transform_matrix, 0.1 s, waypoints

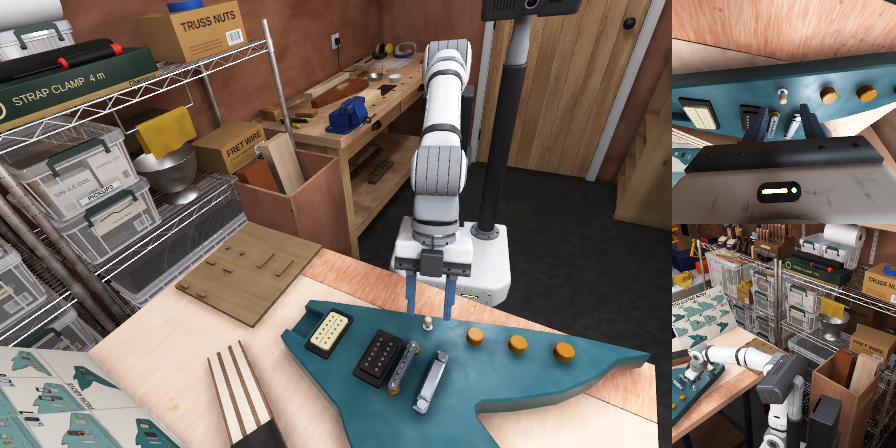R 516 22 95, 38 2 -93, -4 100 1, 46. Base. Camera 877 42 561, -72 -32 -61, -31 94 -13
matrix: -0.926 -0.038 0.376 0.516 -0.033 0.999 0.019 0.022 -0.376 0.005 -0.926 0.095; gripper: 0.046
base: 0.000 0.000 0.000

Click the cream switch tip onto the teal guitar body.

matrix: -0.922 -0.032 0.385 0.492 -0.028 0.999 0.017 0.021 -0.385 0.005 -0.923 0.169
